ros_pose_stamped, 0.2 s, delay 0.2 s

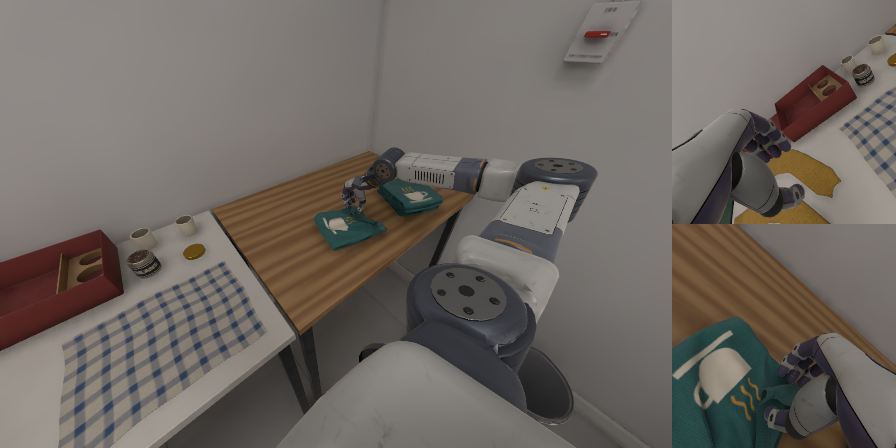R 444 -603 73, 3 -1 -100, 98 -20 3, 37, tips 15 21 124, 21 73 125, 4 73 125, -13 73 122, -28 75 109. L 485 265 267, 25 -6 -97, -94 22 -26, 41, tips 15 -18 124, 21 -75 126, 4 -75 125, -12 -75 121, -28 -77 109. Base. Head -52 40. Camera 103 -67 527, 47 -60 -64, -79 -62 0
right_pose: {position: {x: 0.4444, y: -0.6031, z: 0.0732}, orientation: {x: 0.775, y: 0.631, z: 0.010, w: 0.012}}
right_gripper: {position: 0.0375}
right_thumb: {thumb_x: 0.0149, thumb_y: 0.0209, thumb_z: 0.1244}
right_index: {index_x: 0.0211, index_y: 0.0733, index_z: 0.1252}
right_middle: {middle_x: 0.0040, middle_y: 0.0735, middle_z: 0.1249}
right_ring: {ring_x: -0.0126, ring_y: 0.0735, ring_z: 0.1218}
right_little: {little_x: -0.0278, little_y: 0.0754, little_z: 0.1093}
left_pose: {position: {x: 0.4850, y: 0.2647, z: 0.2668}, orientation: {x: -0.615, y: 0.778, z: -0.100, w: 0.082}}
left_gripper: {position: 0.0414}
left_thumb: {thumb_x: 0.0153, thumb_y: -0.0185, thumb_z: 0.1245}
left_index: {index_x: 0.0208, index_y: -0.0748, index_z: 0.1255}
left_middle: {middle_x: 0.0040, middle_y: -0.0750, middle_z: 0.1252}
left_ring: {ring_x: -0.0125, ring_y: -0.0753, ring_z: 0.1214}
left_little: {little_x: -0.0279, little_y: -0.0773, little_z: 0.1095}
base: {forward: 0.0000, left: 0.0000, turn_left: 0.000}
head: {pan: -0.908, tilt: 0.698}

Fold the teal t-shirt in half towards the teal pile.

right_pose: {position: {x: 0.4462, y: -0.6027, z: 0.0436}, orientation: {x: 0.776, y: 0.631, z: 0.011, w: 0.014}}
right_gripper: {position: 0.0374}
right_thumb: {thumb_x: 0.0151, thumb_y: 0.0209, thumb_z: 0.1244}
right_little: {little_x: -0.0277, little_y: 0.0752, little_z: 0.1093}
left_pose: {position: {x: 0.4846, y: 0.2648, z: 0.2669}, orientation: {x: -0.615, y: 0.778, z: -0.101, w: 0.082}}
left_gripper: {position: 0.0418}
left_thumb: {thumb_x: 0.0155, thumb_y: -0.0181, thumb_z: 0.1245}
left_little: {little_x: -0.0278, little_y: -0.0775, little_z: 0.1094}
base: {forward: 0.0000, left: 0.0000, turn_left: -0.001}
